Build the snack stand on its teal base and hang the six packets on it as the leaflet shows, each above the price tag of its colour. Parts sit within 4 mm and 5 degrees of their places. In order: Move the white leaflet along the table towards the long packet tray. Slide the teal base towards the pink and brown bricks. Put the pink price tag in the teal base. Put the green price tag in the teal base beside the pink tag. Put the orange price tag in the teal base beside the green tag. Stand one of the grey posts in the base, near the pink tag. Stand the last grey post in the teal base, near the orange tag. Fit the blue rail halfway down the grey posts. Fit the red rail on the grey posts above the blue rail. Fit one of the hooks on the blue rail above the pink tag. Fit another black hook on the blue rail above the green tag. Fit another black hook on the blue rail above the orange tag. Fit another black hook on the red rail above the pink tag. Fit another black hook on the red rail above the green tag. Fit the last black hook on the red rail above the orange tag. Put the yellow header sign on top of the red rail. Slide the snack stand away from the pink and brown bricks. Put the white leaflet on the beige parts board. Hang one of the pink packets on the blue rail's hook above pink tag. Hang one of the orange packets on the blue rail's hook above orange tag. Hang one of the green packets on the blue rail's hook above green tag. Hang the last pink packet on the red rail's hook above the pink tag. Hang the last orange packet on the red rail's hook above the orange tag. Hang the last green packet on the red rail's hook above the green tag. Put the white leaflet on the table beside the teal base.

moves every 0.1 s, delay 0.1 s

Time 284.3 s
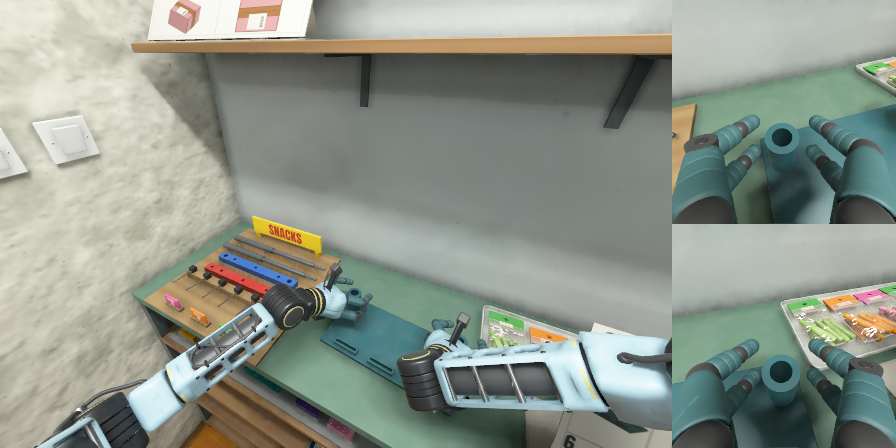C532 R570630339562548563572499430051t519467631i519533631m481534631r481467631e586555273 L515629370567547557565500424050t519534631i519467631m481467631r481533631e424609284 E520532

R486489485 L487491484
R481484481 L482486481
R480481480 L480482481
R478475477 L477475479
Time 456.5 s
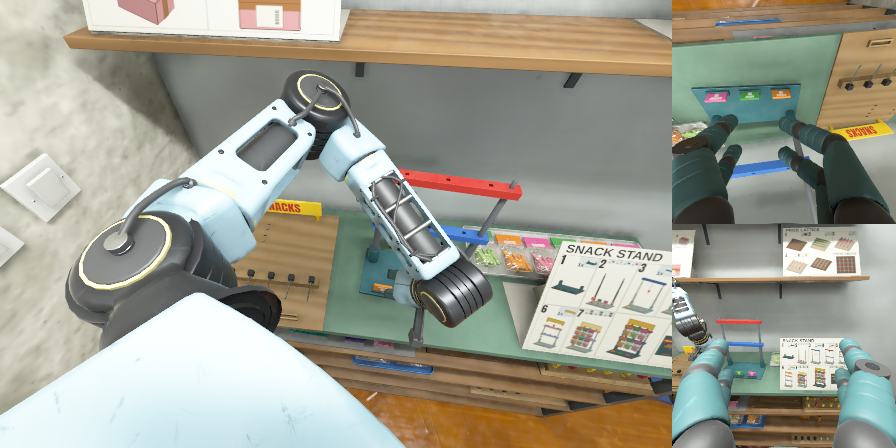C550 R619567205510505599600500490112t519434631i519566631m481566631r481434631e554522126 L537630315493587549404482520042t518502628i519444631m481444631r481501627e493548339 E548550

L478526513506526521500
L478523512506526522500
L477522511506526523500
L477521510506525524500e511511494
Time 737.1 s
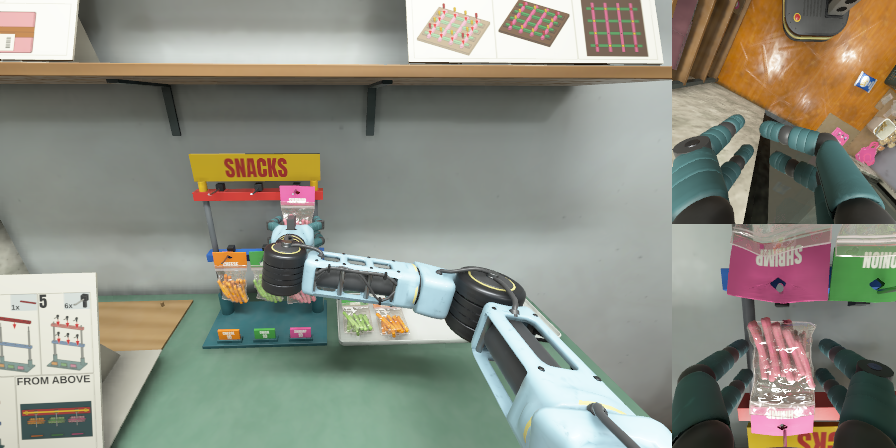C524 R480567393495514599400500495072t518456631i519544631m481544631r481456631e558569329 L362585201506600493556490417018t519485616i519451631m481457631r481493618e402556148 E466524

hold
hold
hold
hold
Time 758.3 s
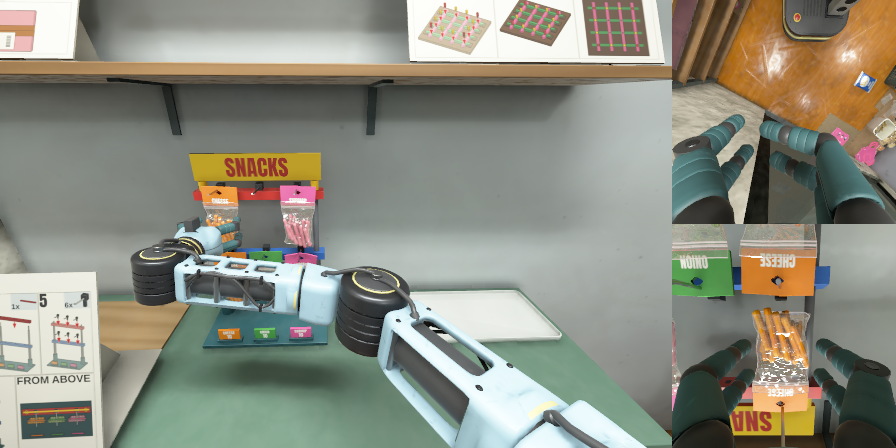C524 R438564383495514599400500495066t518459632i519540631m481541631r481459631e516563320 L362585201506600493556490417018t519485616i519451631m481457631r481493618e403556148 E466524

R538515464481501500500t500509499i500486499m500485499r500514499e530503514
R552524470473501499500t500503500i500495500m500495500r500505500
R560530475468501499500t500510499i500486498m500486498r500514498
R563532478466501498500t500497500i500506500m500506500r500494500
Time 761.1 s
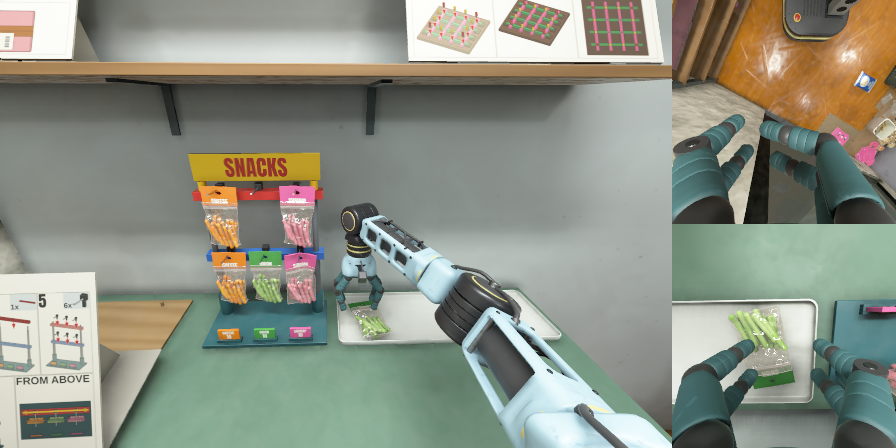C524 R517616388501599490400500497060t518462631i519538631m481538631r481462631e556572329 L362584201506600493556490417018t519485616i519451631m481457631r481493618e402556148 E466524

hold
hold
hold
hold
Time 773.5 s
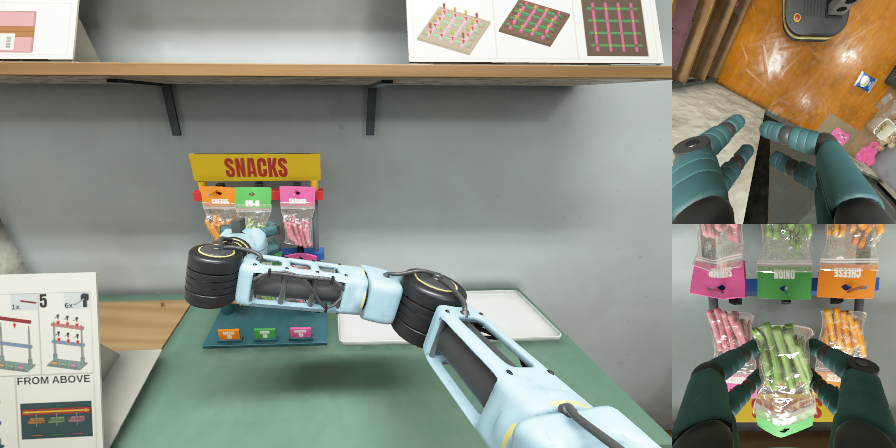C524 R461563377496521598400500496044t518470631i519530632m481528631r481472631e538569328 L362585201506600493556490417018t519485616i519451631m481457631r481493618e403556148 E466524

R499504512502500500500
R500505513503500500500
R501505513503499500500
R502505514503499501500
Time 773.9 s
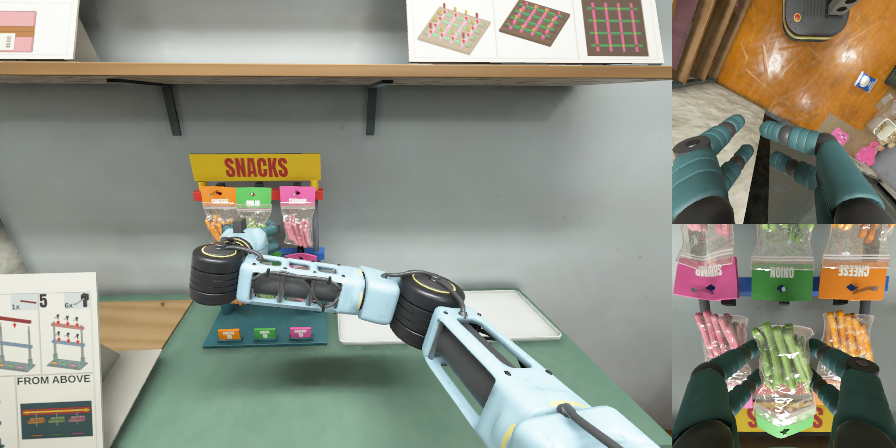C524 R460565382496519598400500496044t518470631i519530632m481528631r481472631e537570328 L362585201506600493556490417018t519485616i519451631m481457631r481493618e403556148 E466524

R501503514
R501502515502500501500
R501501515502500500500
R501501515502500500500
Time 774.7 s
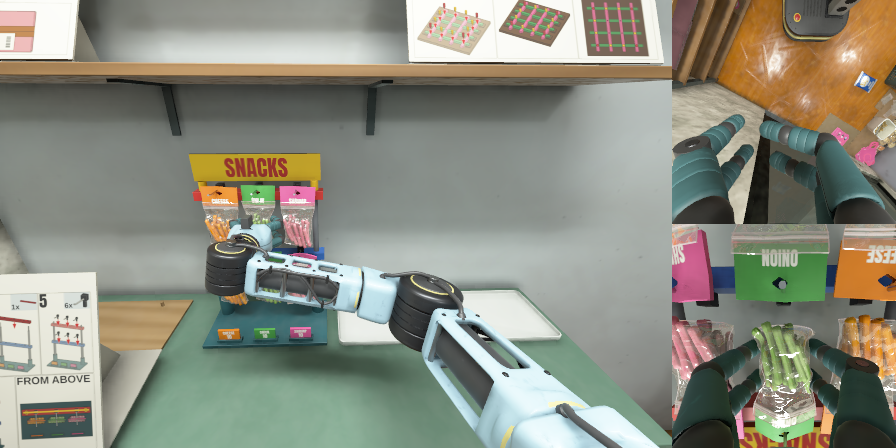C524 R459566393496514599400500496044t518470631i519530632m481528631r481472631e537570328 L362585201506600493556490417018t519485616i519451631m481457631r481493618e403556148 E466524

hold
hold
hold
Rt500495500i500506500m500506501r500494501
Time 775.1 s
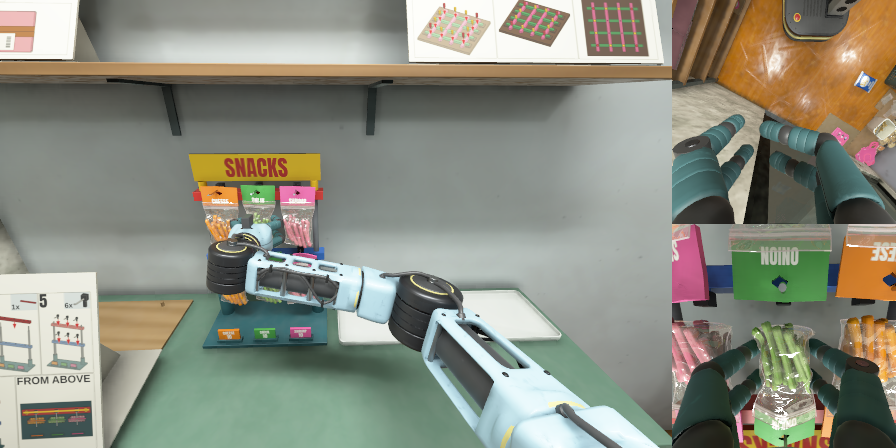C524 R459567393496514599400500496044t518470631i519530632m481528631r481472631e537570328 L362585201506600493556490417018t519485616i519451631m481457631r481493618e403556148 E466524

Rt500485500i500514500m500516501r500484501
Rm500515500r500484500
hold
Ri500505499
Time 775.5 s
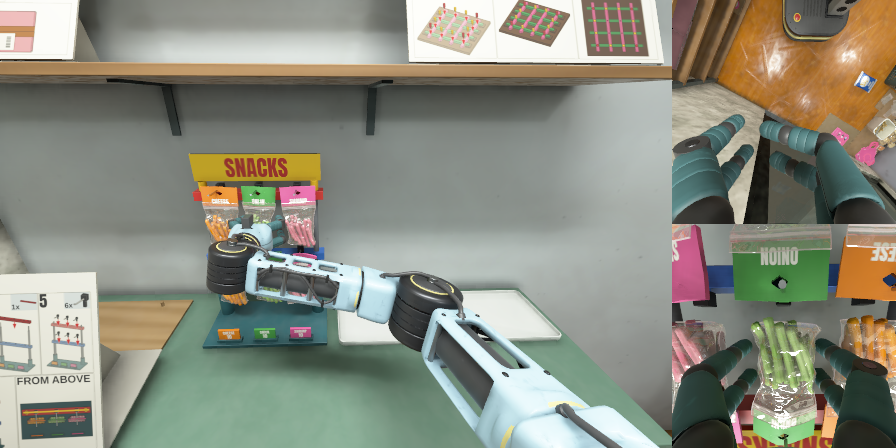C524 R459567393496514599400500496068t518458632i519541632m481541632r481459632e537570328 L362585201506600493556490417018t519485616i519451631m481457631r481493618e403556148 E466524

hold
hold
hold
hold
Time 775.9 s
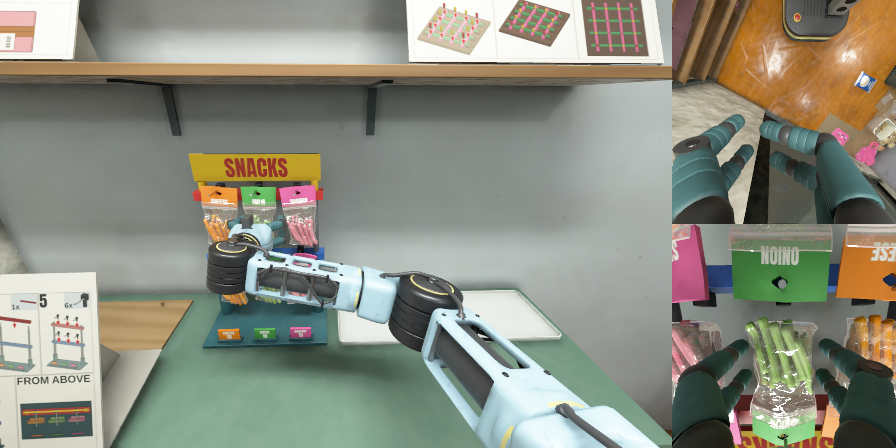C524 R459567393496514599400500496073t518456631i519544631m481544631r481456631e537570328 L362585201506600493556490417018t519485616i519451631m481457631r481493618e403556148 E466524

hold
hold
hold
hold
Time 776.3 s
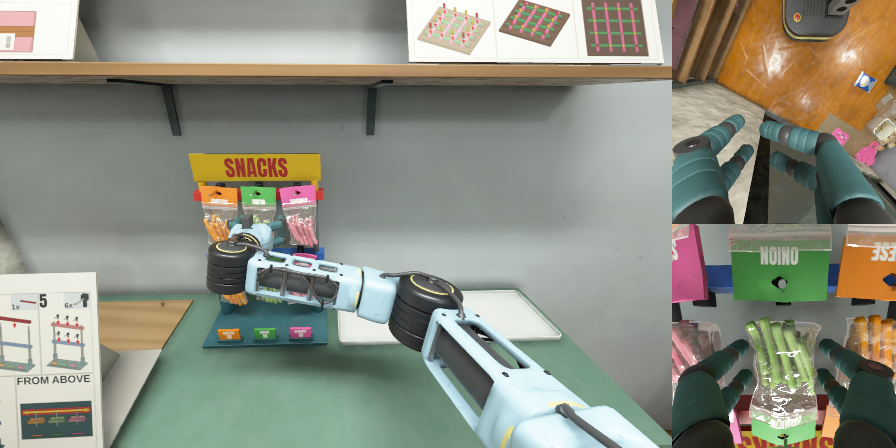C524 R459567393496514599400500496073t518456631i519544631m481544631r481456631e537570328 L362585201506600493556490417018t519485616i519451631m481457631r481493618e403556148 E466524

hold
hold
R502498487
R504496474e504499501
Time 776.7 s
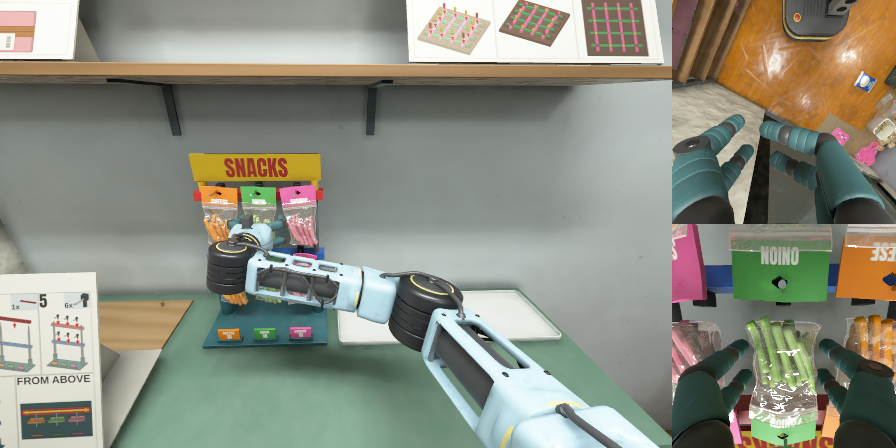C524 R459567393496514599400500496073t518456631i519544631m481544631r481456631e537570328 L362585201506600493556490417018t519485616i519451631m481457631r481493618e403556148 E466524

R509495459e509498502
R517495452499500500500
R536499455491496498500
R555503464482492496500
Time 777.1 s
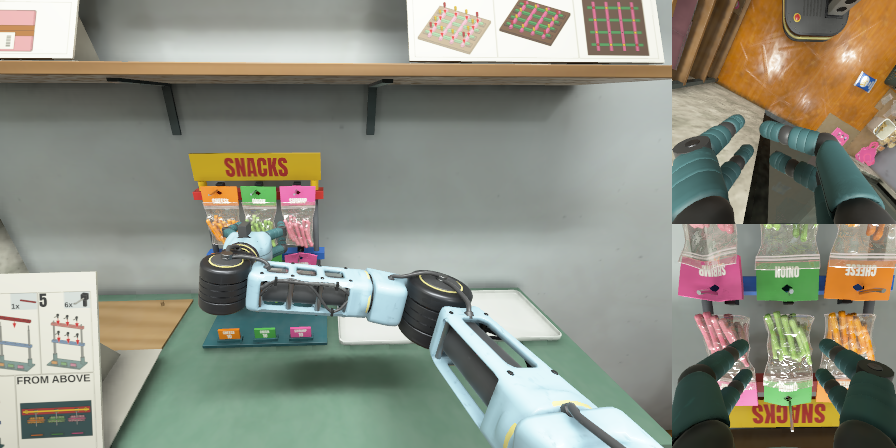C524 R463565378494515599400500494073t518456631i519545631m481544631r481456631e540570328 L362584201506600493556490417018t519485616i519451631m481457631r481493618e403556148 E466524

R568507474474489493500
R572508481470487492500
R571509484468486491500
R570509485467485491500e573482476
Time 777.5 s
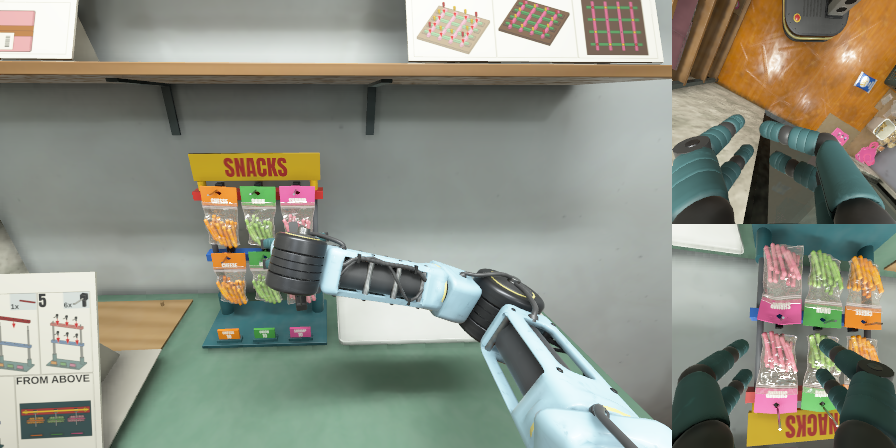C524 R486568369483546587402504479073t518456631i519545631m481544631r481456631e563570328 L362584201506600493556490417018t519485616i519451631m481457631r481493618e402556148 E466524

R569508485468485492500
R567508485469486493500
R556506487474488494500
R542504491480491495500
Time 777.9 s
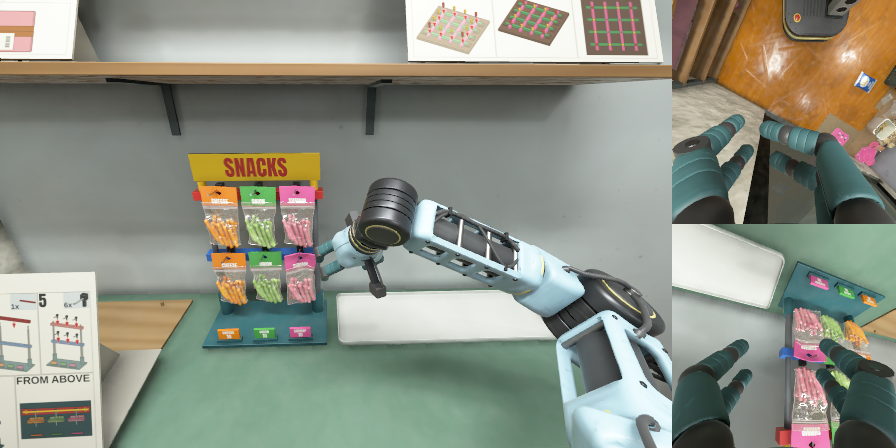C524 R509573364476576560408502460073t518456631i519545631m481544631r481455631e589563318 L361584201506600493556490417018t519485616i519451631m481457631r481493618e402556148 E466524

R524502495488495497500
hold
hold
R501499499499500500500
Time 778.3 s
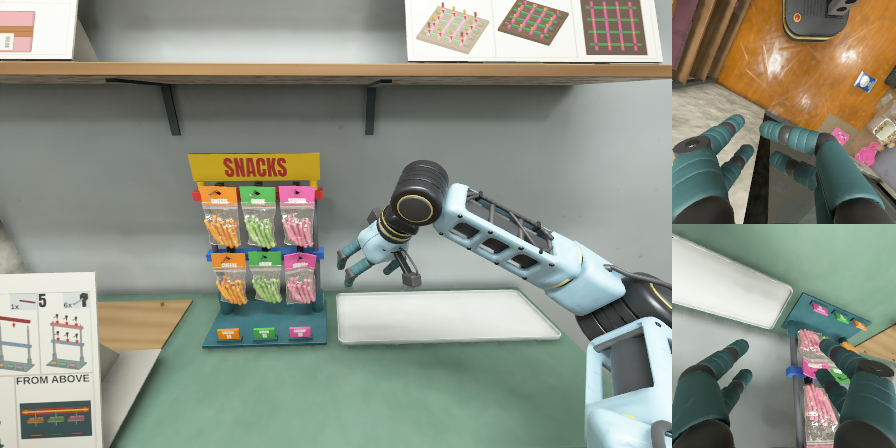C524 R517574362475584548411500454073t518456631i519545631m481544631r481455631e596561312 L361584201506600493556490417018t519485616i519451631m481457631r481493618e402556148 E466524

hold
hold
R501500499
hold
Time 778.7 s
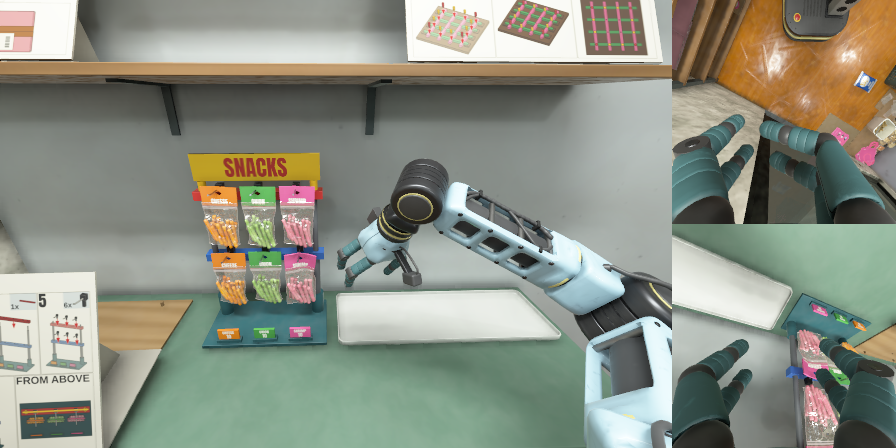C524 R517574362475585547411499454073t518456631i519545631m481544631r481455631e596561313 L361584201506600493556490417018t519485616i519451631m481457631r481493618e402556148 E466524

hold
hold
R501497499 L501497499
R501492499e500492500 L501492499e500492500
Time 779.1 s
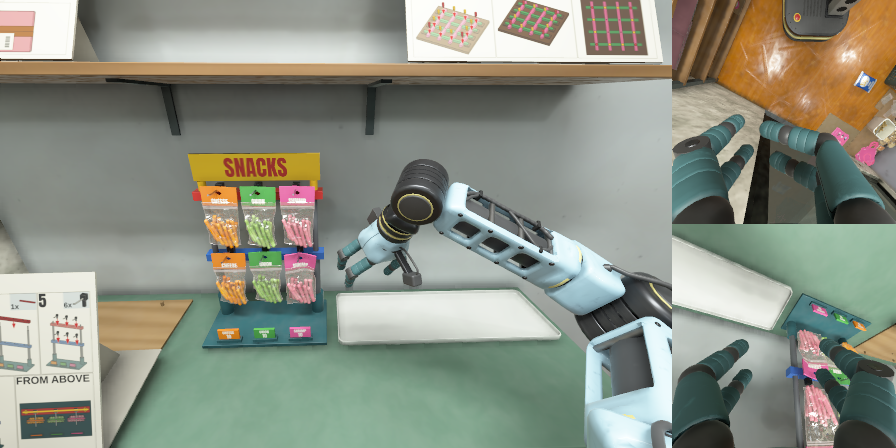C524 R517574362475585547411499454073t518456631i519545631m481544631r481455631e596561313 L361584201506600493556490417018t519485616i519451631m481457631r481493618e402556148 E466524

R501485499e500484500 L501485499e500484500
R501478499e500477500 L501478500e500477500
R501472499e498475502 L501472499e499475501
R501468500e497474503 L501468499e499472502
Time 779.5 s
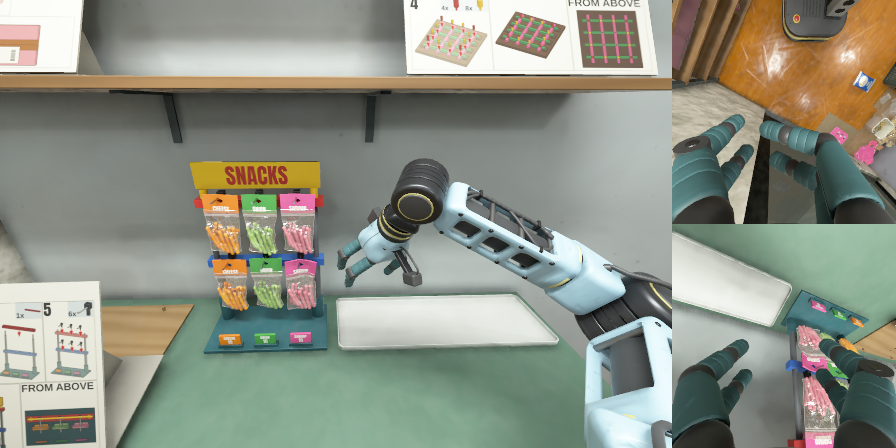C524 R517573362475585547411499454073t518456631i519545631m481544631r481455631e596562312 L361584201506600493556490417018t519485616i519451631m481457631r481493618e402557148 E466524

R501470500e498474502 L501470499e499473501
R501473500e499474501 L501473500e499474501
R501474499e500474500 L501473500e499474501
R501474499e500474500 L501473499e499473501
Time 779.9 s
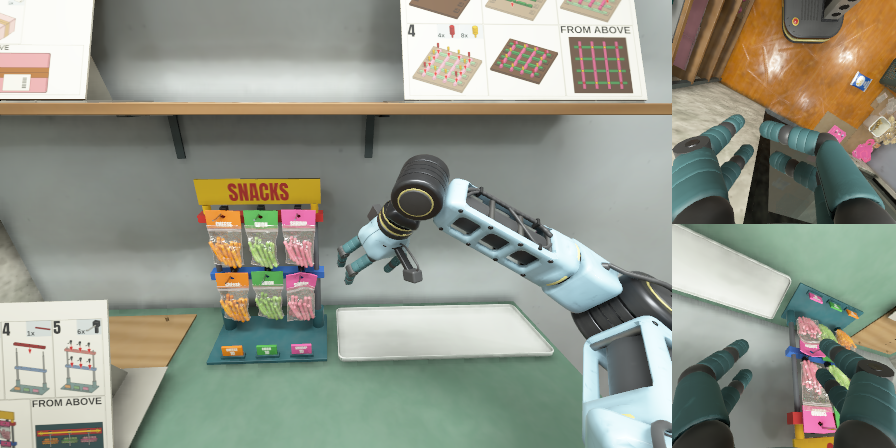C524 R517572362475585547411499454073t518456631i519545631m481544631r481455631e595562313 L361583201506600493556490417018t519485616i519451631m481457631r481493618e402557149 E466524

R501474499e500474500 L501474499e500474500
R501474499e499475501 L501474499e500474500
R501474499e499475501 L501474499e500475500
R501476499e500476500 L501476499e500477500
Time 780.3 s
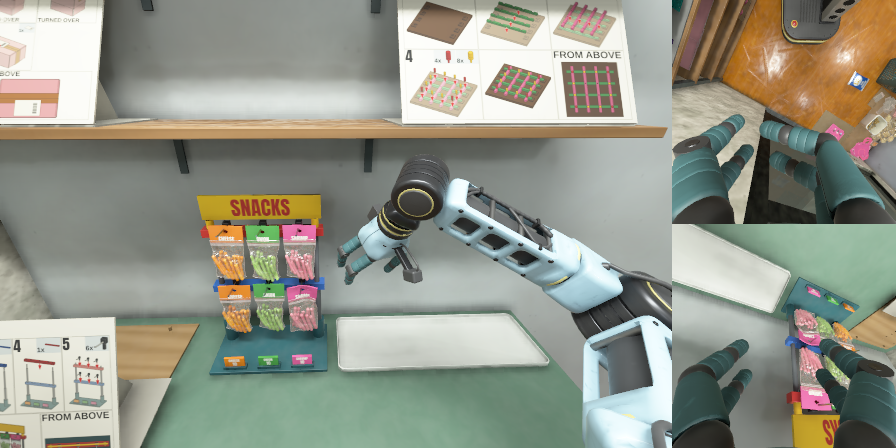C524 R517572362475585547411499454073t518456631i519545631m481544631r481455631e595562313 L361583201506600493556490417018t519485616i519451631m481457631r481493618e402557149 E466524

R501478500e500477500 L501478500e499478501
R502478500e500478500 L501477500e499478501
R501479499e500478500 L501479500e499479500
R501483499e502477498 L501484499e501479499
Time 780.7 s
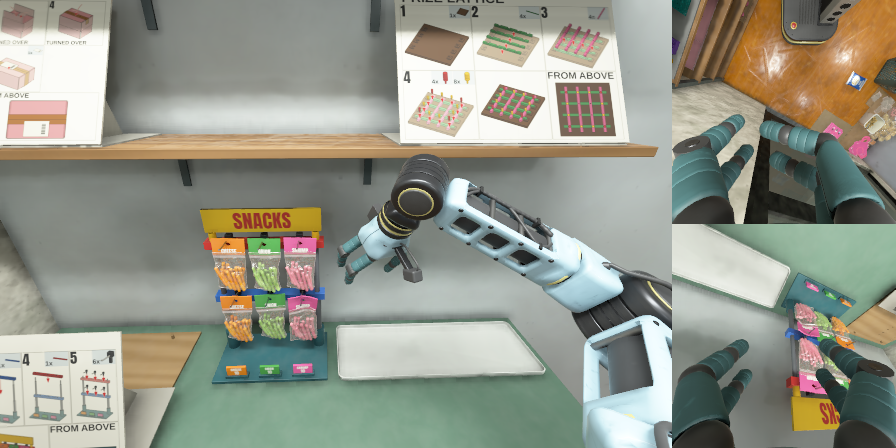C524 R517572362475585547411499454073t518456631i519545631m481544631r481455631e595561313 L361582201506600493556491417018t519485616i519451631m481457631r481493618e402556149 E466524

R501491499 L501491499
hold
hold
hold
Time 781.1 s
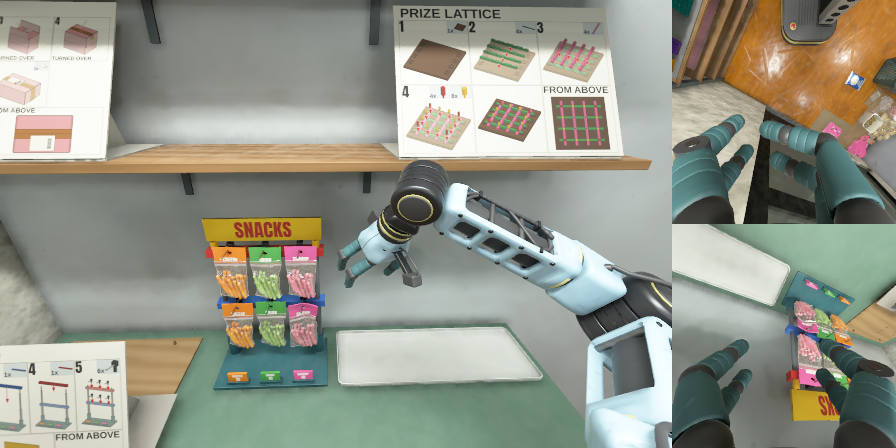C524 R517574362475585547411499454073t518456631i519545631m481544631r481455631e596560312 L361584201506600493556490417018t519485616i519451631m481457631r481493618e402556148 E466524

hold
hold
hold
hold
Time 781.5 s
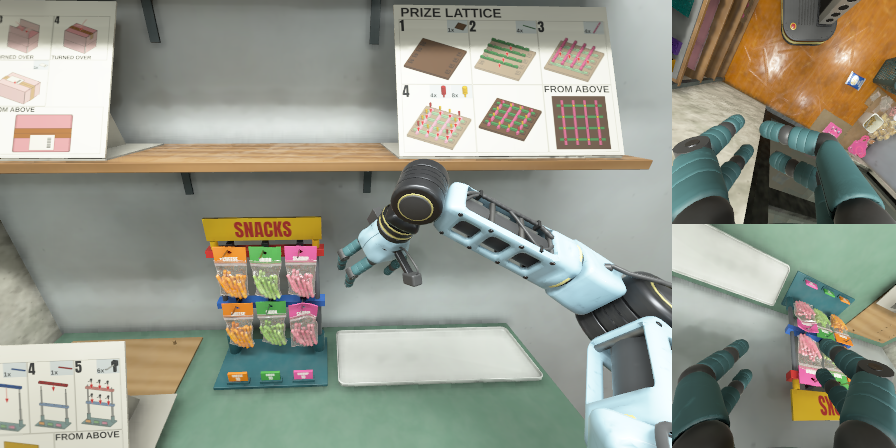C524 R517574362475585547411499454073t518456631i519545631m481544631r481455631e596560312 L361584201506600493556490417018t519485616i519451631m481457631r481493618e402556148 E466524

B501501495
B503503484
B505506472
B508509461
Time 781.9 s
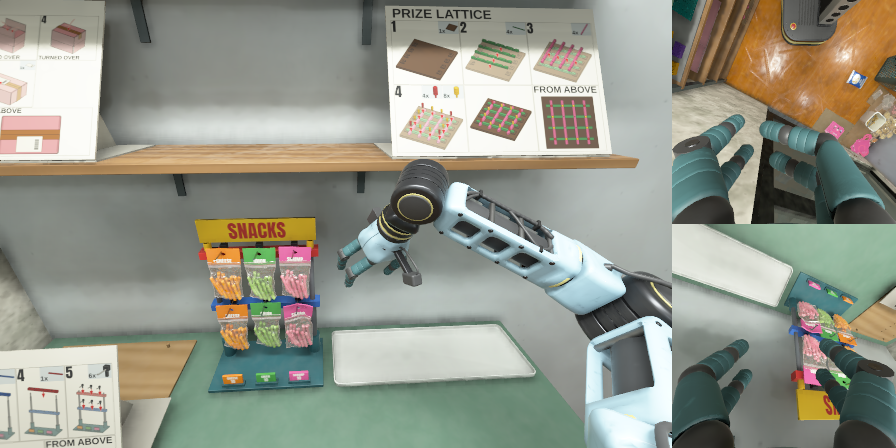C524 R517574362475585547411499454073t518456631i519545631m481544631r481455631e595560314 L361584201506600493556491417018t519485616i519451631m481457631r481493618e403556147 E466524

B510511451
B512512442
B513513434
B514514428
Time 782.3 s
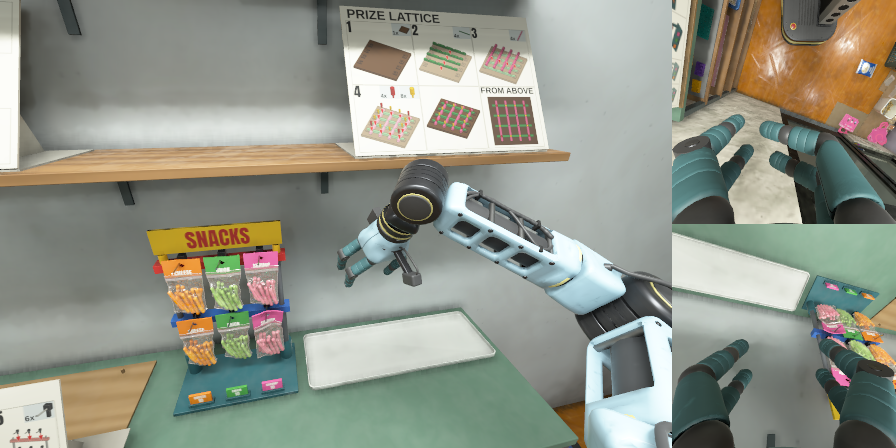C524 R517573362475585547411499454073t518456631i519545631m481544631r481455631e595560315 L361584201506600493556490417018t519485616i519451631m481457631r481493618e405556146 E466524

B515515425
B516516424
B516516424
B515515426
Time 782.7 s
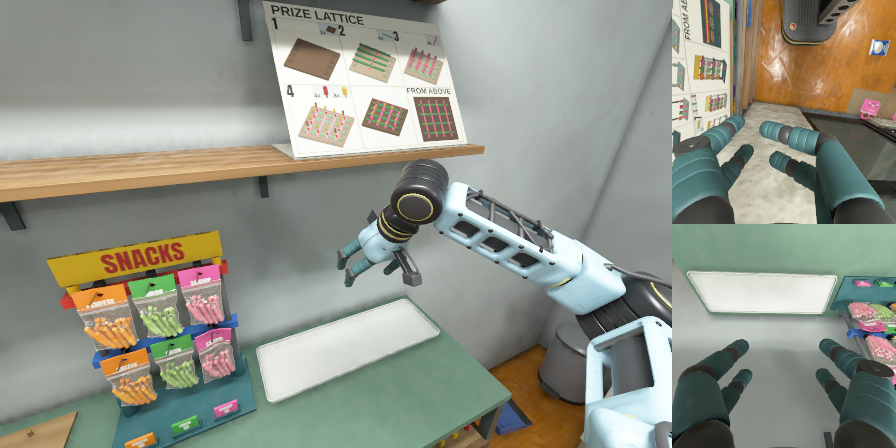C524 R517574362475585547411499454073t518456631i519545631m481544631r481455631e594560315 L361584201506600493556490417018t519485616i519451631m481457631r481493618e405556145 E466524

B514514430
B513513437
B511511445
B509509454
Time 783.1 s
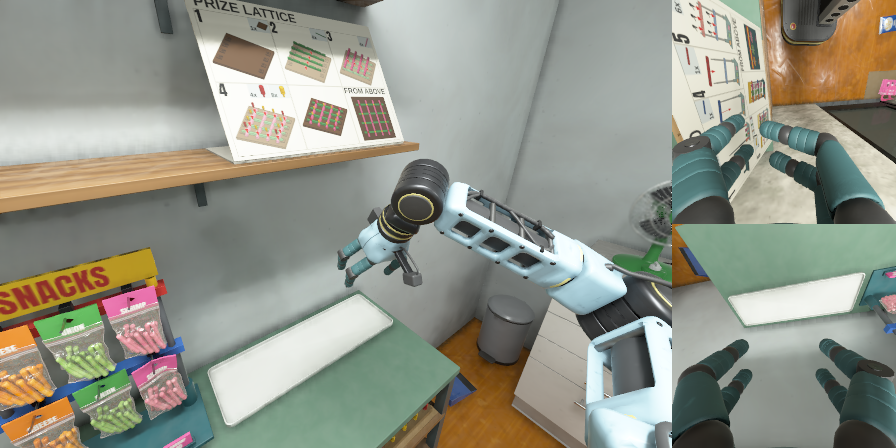C524 R517574362475585547411499454073t518456631i519545631m481544631r481455631e595560314 L361584201506600493556490417018t519485616i519451631m481457631r481493618e404556146 E466524

B507508464
B505506475
B502503487
hold
